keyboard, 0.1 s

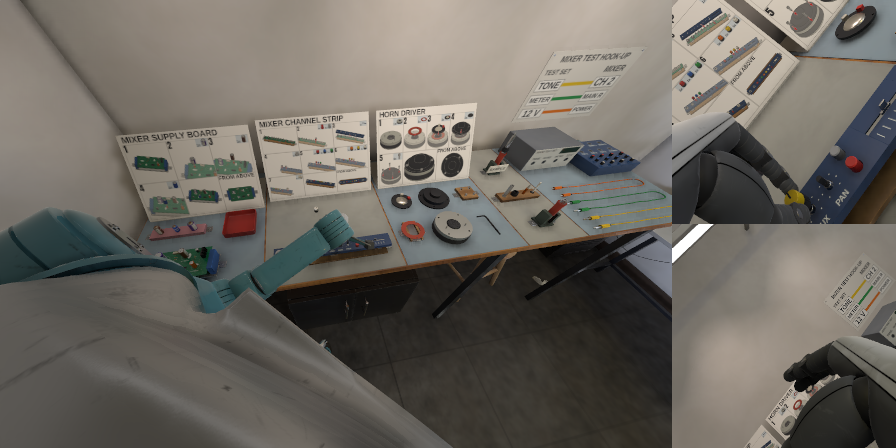R 478 192 83, -82 -10 57, 57 -2 82, 96, tips 15 -12 123, 21 106 124, 4 106 125. L 11 569 413, -3 100 4, -6 4 -100, 3, tips 15 -34 124, 16 -58 126, 6 -45 63. Base. Head 35 50. Camera 640, 0 77 64, 100 0 0

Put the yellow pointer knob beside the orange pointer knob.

L> f2 x3
